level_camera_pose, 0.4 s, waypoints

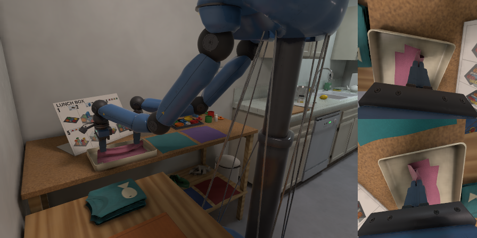R -223 454 1049, -7 99 11, 55 13 -83, 2. L -374 456 948, -7 99 11, -55 -13 83, 2. Base. Camera 516, 1 29 96, 100 -2 0
R444613512493599511555513417002 L407614487493599511445487583002 B500500500

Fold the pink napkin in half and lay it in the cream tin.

R440620517495600506555508417005 L403620492496600507445492583000 B500501500
